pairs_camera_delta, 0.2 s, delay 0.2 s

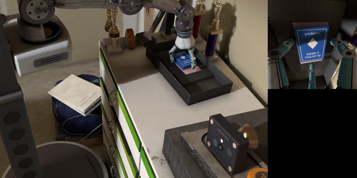R 214 -122 1327, 14 71 69, 99 -5 -15, 93, tips 0 -53 123, 46 27 124, -46 26 123. Camera 801, 3 -76 -65

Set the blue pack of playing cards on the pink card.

position x=-5 y=-30 z=-28 rotation rx=+0.1 ry=+0.0 rz=+0.0 grip=+27 thumb thumb_x=+0 thumb_y=-14 thumb_z=+1 index index_x=+13 index_y=+8 index_z=+0 middle middle_x=-14 middle_y=+8 middle_z=+0
